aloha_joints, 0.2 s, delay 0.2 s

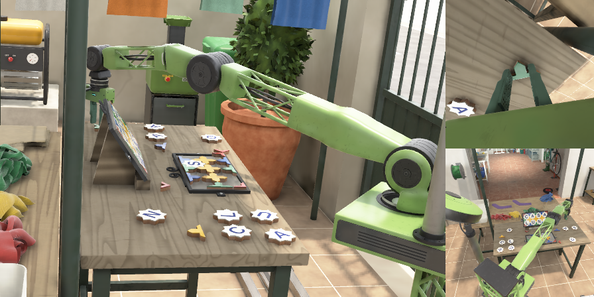R joints 0 74 25 0 80 -88, 1198 0 24, 0 0 -100, 100 -3 0, 32. Torso joints 617. Base. Camera -397 1800 699, 49 -82 -29, -84 -53 9
[0.001, 1.300, 0.438, 0.002, 1.403, -1.541, 0.30, 0.617, 0.000, 0.000, 0.000]

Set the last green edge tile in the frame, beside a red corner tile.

[0.000, 1.312, 0.461, 0.002, 1.370, -1.540, 0.09, 0.617, 0.000, 0.000, 0.000]
